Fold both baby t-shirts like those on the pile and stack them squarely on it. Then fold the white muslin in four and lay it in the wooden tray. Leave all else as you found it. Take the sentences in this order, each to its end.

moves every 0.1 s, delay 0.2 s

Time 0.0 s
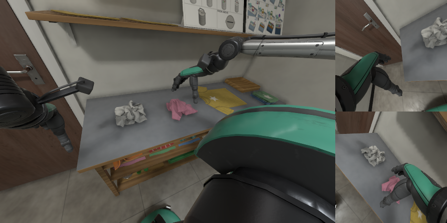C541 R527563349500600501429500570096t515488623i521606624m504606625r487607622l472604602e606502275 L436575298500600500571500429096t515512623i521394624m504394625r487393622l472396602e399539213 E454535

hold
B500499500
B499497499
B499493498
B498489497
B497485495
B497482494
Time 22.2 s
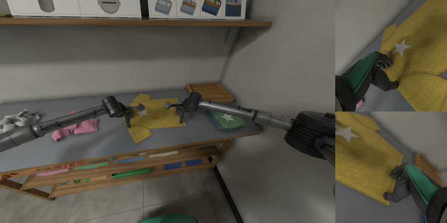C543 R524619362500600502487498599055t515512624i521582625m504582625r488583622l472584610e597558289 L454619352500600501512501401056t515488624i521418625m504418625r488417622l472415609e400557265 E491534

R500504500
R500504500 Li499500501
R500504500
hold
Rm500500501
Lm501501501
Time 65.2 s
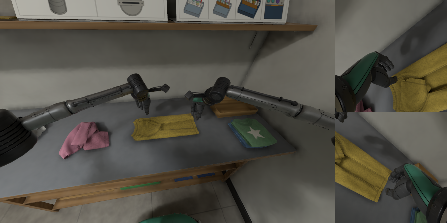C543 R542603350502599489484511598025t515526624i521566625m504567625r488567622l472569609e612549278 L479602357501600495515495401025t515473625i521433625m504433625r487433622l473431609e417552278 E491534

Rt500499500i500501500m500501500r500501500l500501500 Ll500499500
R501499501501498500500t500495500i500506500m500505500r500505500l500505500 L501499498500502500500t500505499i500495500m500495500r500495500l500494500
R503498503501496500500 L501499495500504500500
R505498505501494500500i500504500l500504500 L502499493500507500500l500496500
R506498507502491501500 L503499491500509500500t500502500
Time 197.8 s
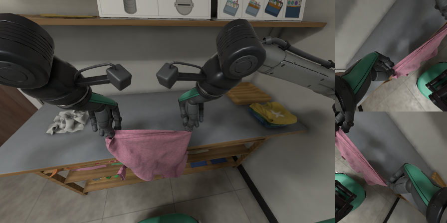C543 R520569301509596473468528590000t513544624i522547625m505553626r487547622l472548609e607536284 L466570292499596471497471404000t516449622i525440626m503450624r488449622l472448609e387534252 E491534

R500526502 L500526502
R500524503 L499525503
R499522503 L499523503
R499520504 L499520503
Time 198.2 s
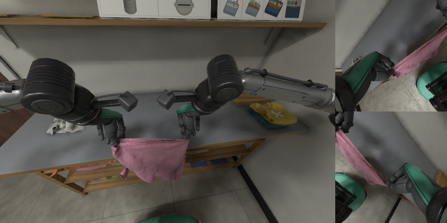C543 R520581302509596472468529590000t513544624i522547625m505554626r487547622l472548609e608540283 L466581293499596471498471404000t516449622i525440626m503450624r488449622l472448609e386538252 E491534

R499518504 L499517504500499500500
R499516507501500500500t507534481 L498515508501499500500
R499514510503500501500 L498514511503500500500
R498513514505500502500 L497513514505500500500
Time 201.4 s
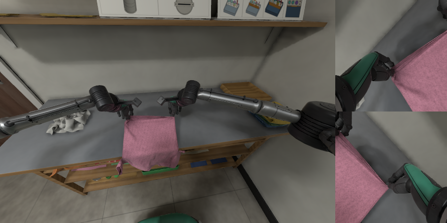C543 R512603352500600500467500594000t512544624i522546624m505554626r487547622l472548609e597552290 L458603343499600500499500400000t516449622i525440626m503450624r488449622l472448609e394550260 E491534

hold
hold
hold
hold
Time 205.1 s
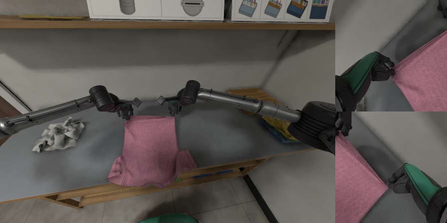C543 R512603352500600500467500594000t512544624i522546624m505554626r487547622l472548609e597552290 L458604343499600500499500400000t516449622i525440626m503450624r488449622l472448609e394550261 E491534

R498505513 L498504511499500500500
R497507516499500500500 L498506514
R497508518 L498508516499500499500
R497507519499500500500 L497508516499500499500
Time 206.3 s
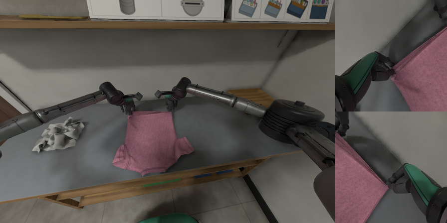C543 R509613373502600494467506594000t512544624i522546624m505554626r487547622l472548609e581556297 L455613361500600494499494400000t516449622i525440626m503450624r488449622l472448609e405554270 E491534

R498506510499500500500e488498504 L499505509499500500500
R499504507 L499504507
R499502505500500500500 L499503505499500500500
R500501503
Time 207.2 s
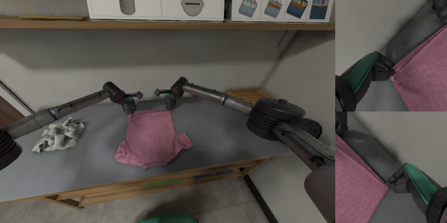C543 R508616378503600492467508594000t512544624i522546624m505554626r487547622l472548609e574556299 L454616366500600491498491400000t516449622i525440626m503450624r488449622l472448609e410555273 E491534

L499500500501499501500t503473484
L498501501502498501500t502484490i495514494m501500498r499496500l499495501
L497501501502497500500t500508500i496501498m499489501r500489500l499489501
L497501501502497500500t499526503i497490500m500482502r500484500l500481500
L497501502502497500500t499528504i498489500m500485502r500483500l501484499e499497500
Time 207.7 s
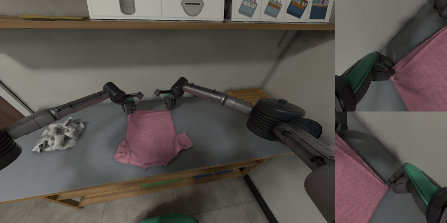C543 R508616378503600492467508594000t512544624i522546624m505554626r487547622l472548609e574556299 L453617367500600493500493400000t516449621i524439626m504449623r487447622l472446610e409555273 E491534

L496501502502497500500t498528502i498489500m501484501r500488500l501490499
L496499503502496500500t499512500i499495500m501493500l501494499
L496501504501496500500t500504500
L495500505502496501500
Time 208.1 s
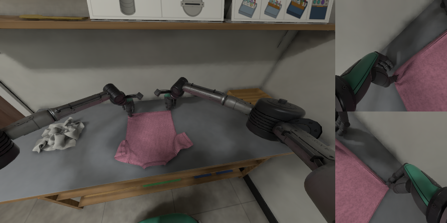C543 R508617378503600492467508594000t512544624i522546624m505554626r487547622l472548609e574556299 L452617368500600495505495400033t515477624i521428625m504430625r487429622l472428609e409555273 E491534

L493500506502496501500
L493500507502496500500
L494500506502496500500
L496500505502497500500
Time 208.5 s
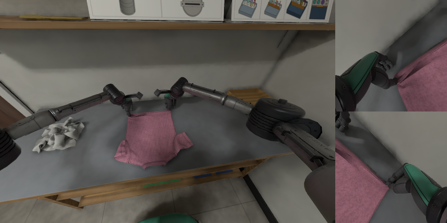C543 R508617378503600492467508594000t512544624i522546624m505554626r487547622l472548609e574556299 L449618370500600498512498401036t515479625i521428625m504428625r487428622l473425609e410555273 E491534

L498499503501498500500
L499496501
L500492500500501500500
L500486499500503500500
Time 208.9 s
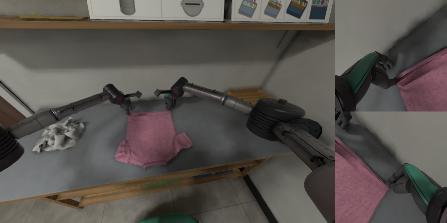C543 R508617378503600492467508594000t512544624i522546624m505554626r487547622l472548609e574556299 L448617372500600500516500401036t515479625i521428625m504428625r487428622l473425609e411555273 E491534

L501481498500504500500
L501478497500505500500
L500477496500505500500
L500485497500503500500
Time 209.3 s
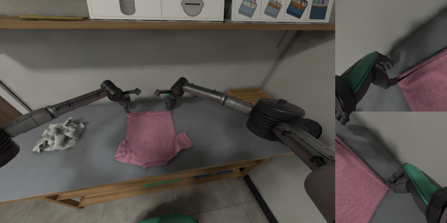C543 R508617378503600492467508594000t512544624i522546624m505554626r487547622l472548609e574556299 L448611372500600500511500401036t515478625i521428625m504428625r487428622l473425609e408553273 E491534

hold
hold
Lt499500499
L500499500
hold
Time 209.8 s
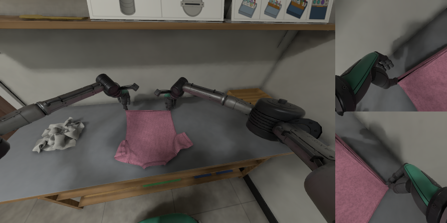C543 R508617378503600492467508594000t512544624i522546624m505554626r487547622l472548609e574556299 L448606371500600500507500400036t516478624i521428625m504428625r487428622l473425609e407551272 E491534

L500499498500501500500t499500500
L501498495500503500500
L502497491500505500500
L503495486500507500500
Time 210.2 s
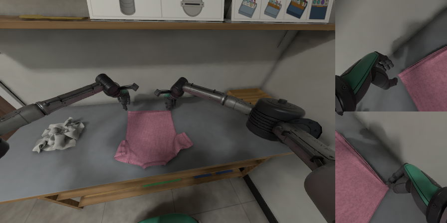C543 R508617378503600492467508594000t512544624i522546624m505554626r487547622l472548609e574556299 L448606370500600500505500400036t515478624i521428625m504428625r487428622l473425609e406551271 E491534

L504494482500509500500e485495489
L506493479500511500500e484494488
L507493477500513499500
L508493476500513499500
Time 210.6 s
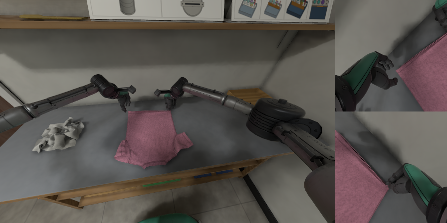C543 R508617378503600492467508594000t512544624i522546624m505554626r487547622l472548609e574556299 L450603363499600500492500400036t515478624i521428625m504428625r487428622l473425609e400549267 E491534

L508494476499513500500
L509494476499513500500
L510495477500513500500
L510496477500513500500
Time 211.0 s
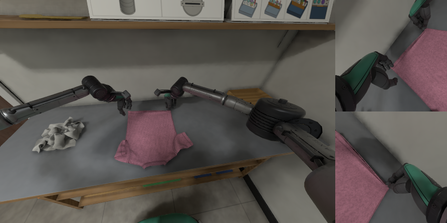C543 R508616378503600492467508594000t512544624i522546624m505554626r487547622l472548609e574556299 L453601352500600500473500404036t515478624i521428625m504428625r487428622l473425609e394549261 E491534

L511498477499513499500
L513499477499513499500
L516500477499513500500e495497494
L520500477499514500500e497497497
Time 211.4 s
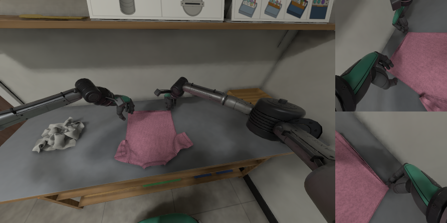C543 R508616378503600492467508594000t512544624i522546624m505554626r487547622l472548609e574556299 L458600342500600500455500411036t515478624i521428625m504428625r487428622l473425609e391549257 E491534

L526500477499515500500e500499501
L531500477500515500500
L535500477500515500500
L538501478499515500500
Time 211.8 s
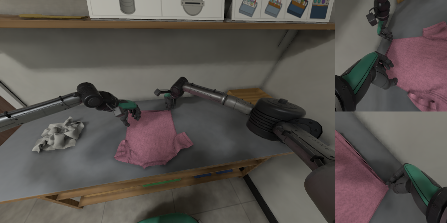C543 R508616378503600492467508594000t512544624i522546624m505554626r487547622l472548609e575556299 L469600332500600500436500423036t515478624i521428625m504428625r487428622l473425609e390548256 E491534

L539501479499514500500
L540501481499513500500
L540501484499513500500
L538501487500512500500e520500519
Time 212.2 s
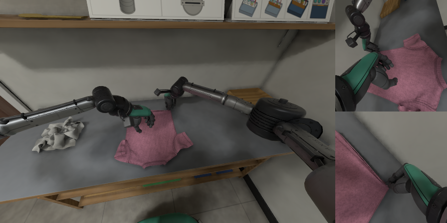C543 R508616378503600492467508594000t512544624i522546624m505554626r487547622l472548609e575556299 L485600323499600499422499438036t515478624i521428625m504428625r487428622l473425609e395550262 E491534

L535501491500510500500
L532500495500508500500
L529502497500506500500
L526503499500506500500
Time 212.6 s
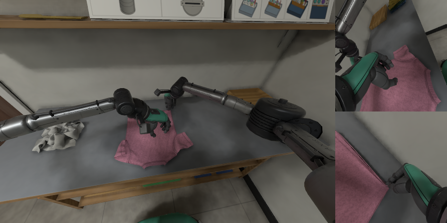C543 R508616378503600492467508594000t512544624i522546624m505554626r487547622l472548609e574556299 L502601319499600499412498452036t515478624i521428625m504428625r487428622l473425609e404551270 E491534

L525503500500506500500
L525504501500505500500
L525505501500504500500
L524506500500504500500
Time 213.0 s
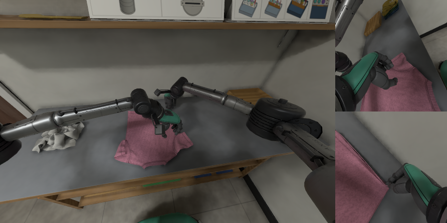C543 R508616378503600492467508594000t512544624i522546624m505554626r487547622l472548609e574556299 L512602319498600499409498459036t515478624i521428625m504428625r487428622l473425609e413552276 E491534

L524507500501504499500
L523507501501504499500e520502508
L522507502500504500500
L522507503500503500500
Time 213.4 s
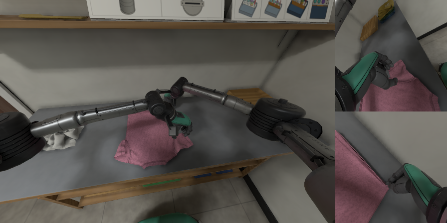C543 R508616378503600492467508594000t512544624i522546624m505554626r487547622l472548609e574556299 L522605319498600499407498464036t515478624i521428625m504428625r487428622l473425609e422554280 E491534

L521509502
L517507502501501500500
L513506501
L509504501
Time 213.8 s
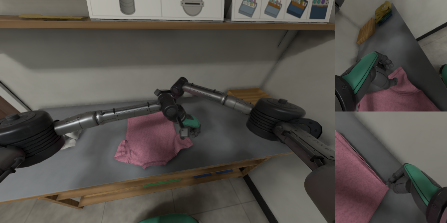C543 R508616378503600492467508594000t512544624i522546624m505554626r487547622l472548609e574556299 L531609320498600499405498467036t515478624i521428625m504428625r487428622l473425609e431556282 E491534

L506502501500500499500
hold
L501500500
hold
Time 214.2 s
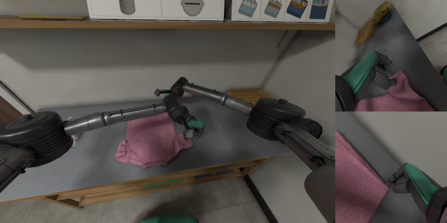C543 R508616378503600492467508594000t512544624i522546624m505554626r487547622l472548609e574556299 L534610321499600499405499468036t515478624i521428625m504428625r487428622l473425609e433557282 E491534

hold
L501504500
L501509500500499500500
L501511500500498501500
L501510500500498501500
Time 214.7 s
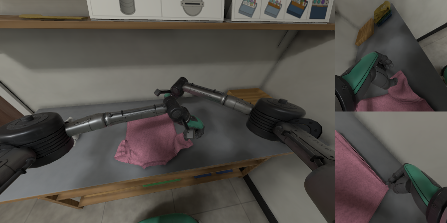C543 R508616378503600492467508594000t512544624i522546624m505554626r487547622l472548609e574556299 L534612321499600499406499467036t515478624i521428625m504428625r487428622l473425609e434558282 E491534

L502510500500498500500
L501510500
L501506500
hold
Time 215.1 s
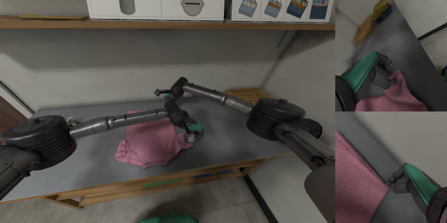C543 R508616378503600492467508594000t512544624i522546624m505554626r487547622l472548609e574556299 L535617321498600499407498465036t515478624i521428625m504428625r487428622l473425609e435560282 E491534

L500500500
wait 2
L500500500
L500502500
L500503500
L500503500
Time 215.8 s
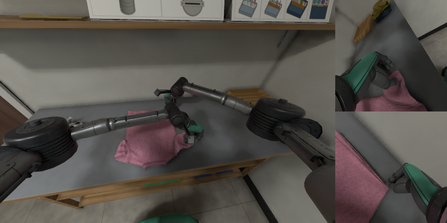C543 R508616378503600492467508594000t512544624i522546624m505554626r487547622l472548609e574556299 L535618321498600499406498465036t515478624i521428625m504428625r487428622l473425609e435560282 E491534

L500502500
L499503499
hold
hold
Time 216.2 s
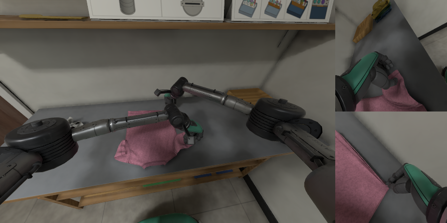C543 R508616378503600492467508594000t512544624i522546624m505554626r487547622l472548609e574556299 L535618321499600499406498465036t515478624i521428625m504428625r487428622l473425609e435561282 E491534

L500503500i500501500
Lt501500501
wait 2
Lt500497500i500502500m500502500r500503500l500503500
L499503499t500494500i500505500m500504500r500505500l500505500
Lm500504500r500505500l500505500
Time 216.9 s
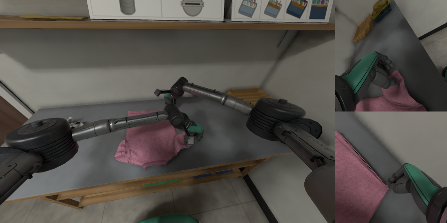C543 R508616378503600492467508594000t512544624i522546624m505554626r487547622l472548609e574556299 L535618321499600499406498465036t515478625i521428625m504428625r487428622l473425609e435561282 E491534

Lt500493499i500505500m500504500r500505500l500505500
Lt501492499i500505500m500504500r500505500l500505500
Lt501497499i500505500m500504500r500505500l500505500
Li500505500m500504500r500506500l500504500
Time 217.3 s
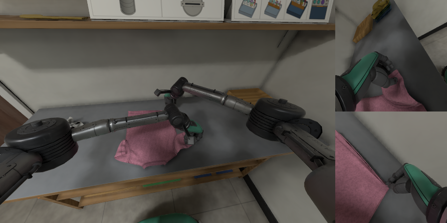C543 R508616378503600492467508594000t512544624i522546624m505554626r487547622l472548609e575556299 L535618321498600499407498465028t514476625i521433625m504432625r487434622l472431609e435561282 E491534

L499502500t500501500i500506500m500504500r500506500l500504500
Li500506499m500504500r500506500l500504500
Li500506499m500504500r500506500l500504500
Li500506500m500504500r500506500l500504500
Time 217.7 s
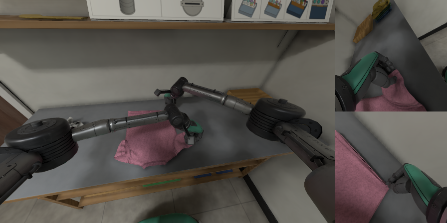C543 R508616378503600492467508594000t512544624i522546624m505554626r487547622l472548609e574556299 L535618321499600499406499465021t515473624i521438626m504437625r487441622l472437609e435561282 E491534

L499502500m500504500r500506500l500504500
L499503500i500504500m500504500r500506500l500504500
Li500506499m500504500r500506500l500504500
Li500506499m500505500l500504500
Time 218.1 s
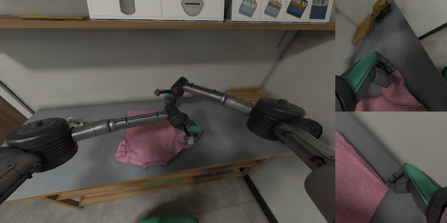C543 R508616378503600492467508594000t512544624i522546624m505554626r487547622l472548609e574556299 L535618321499600499406498465015t515473624i521443626m504442625r487448622l472442609e435561282 E491534

Li500505500m500505500l500505500
Li500504500m500505500l500505500
Li500505499m500505500l501505500
Lm500505500
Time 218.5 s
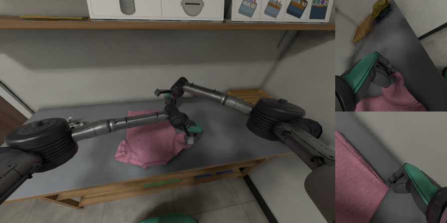C543 R508616378503600492467508594000t512544624i522546624m505554626r487547622l472548609e574556299 L535619321498600499406498465009t515472624i521449626m504448625r487453622l472447609e435561282 E491534

Lt501491498i500504498m500501499
Lt502477493i499510495m500504497
Lt504465486i498516492m501507495
Lt504465485i497517492
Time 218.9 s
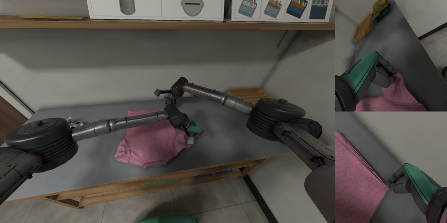C543 R508616378503600492467508594000t512544624i522546624m505554626r487547622l472548609e574556299 L535619321498600499407498465003t515471624i521454624m504452625r487453622l473451609e435561282 E491534

hold
L500503500t505467485i497519490m500507497
Lt505466484i497519490m500508496
L500503499
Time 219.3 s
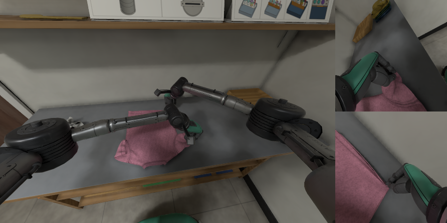C543 R508616378503600492467508594000t512544624i522546624m505554626r487547622l472548609e574556299 L535619321498600499407498465000t515465623i522453625m506454623r487453622l473451609e435561282 E491534

L499503499m500509496
Lt505466484
hold
hold
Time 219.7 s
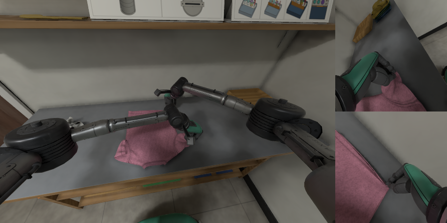C543 R508616378503600492467508594000t512544624i522546624m505554626r487547622l472548609e574556299 L535619321498600499406498465000t514464623i521452625m503455624r487453622l473451609e435561281 E491534

hold
L499503500
hold
hold
Lt505467483
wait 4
L499501499
R500499500 L499498499500499500500
R500498500 L499495500
R500496500 L498491500
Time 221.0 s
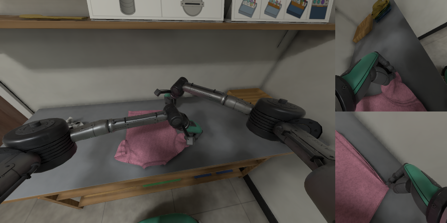C543 R508616378503600492467508594000t512544624i522546624m505554626r487547622l472548609e574556299 L534618320498600499407498464000t514463623i521451625m503455624r487453622l473451609e434561281 E491534

R500495500 L497487499
R500494499501501500500 L496485499500500499500
R500494499 L494483498501500498500
R499494499501500500500 L492483498501500498500
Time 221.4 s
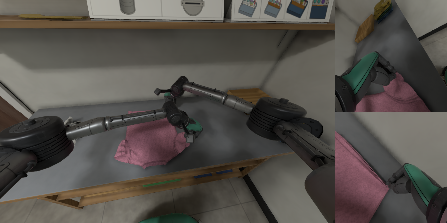C543 R508614378502600493468508594000t512544624i522546624m505554626r487547622l472548609e575555299 L533614320499600500407499464000t514463623i521451625m503455624r487453622l473451609e432559281 E491534

R496493499 L489482497501501497500
R495493499501500500500 L487482497501501496500
R494493499 L484483497501501496500
R494493499501500501500 L482485497501501496500
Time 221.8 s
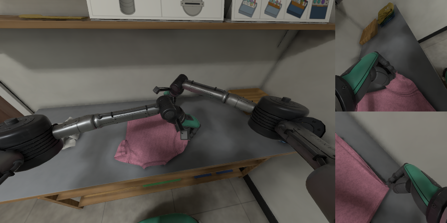C543 R506612378502600494468507594000t512544624i522546624m505554626r487547622l472548609e575554299 L529606319504600502407504465000t514463623i521451625m503455624r487453622l473451609e425557280 E491534

R493494498 L480486496502501496500
R492495498501500500500 L478487496501501496500e475496489
R492496498501500500500 L479490496501501496500e477495489
R493497499 L481492497501501496500
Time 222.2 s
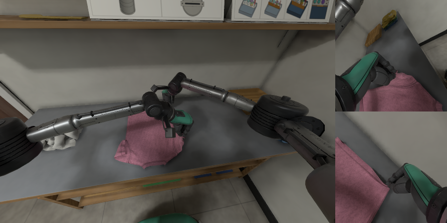C543 R503609377502600495468505595000t512544624i522546624m505554626r487547622l472548609e574553300 L520600318510599504407510466000t514463623i521451625m503455624r487453622l473451609e415556276 E491534

R495498499501500500500 L485495497
R497499499 L489497498500500498500
L495499499500500499500
R499500500
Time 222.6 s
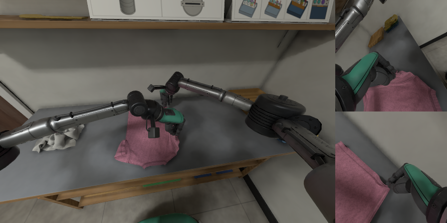C543 R501608377502600496468504595000t512544624i522546624m505554626r487547622l472548609e573553300 L514597317514599505407515467000t514463623i521451625m503455624r487453622l473451609e408556271 E491534

L500500500
hold
hold
hold
hold
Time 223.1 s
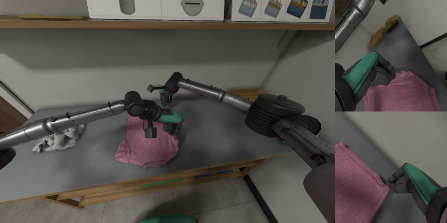C543 R501608377502600496468504595000t512544624i522546624m505554626r487547622l472548609e573553300 L513597317514599505407515467000t514463623i521451625m503455624r487453622l473451609e407556271 E491534

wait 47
R499499500 L497499499
R497499499 L493499498501501499500
R495499499501499501500 L489500497501502498500
R493499499 L485500497501502497500
R493499499501500501500 L482500497501501497500
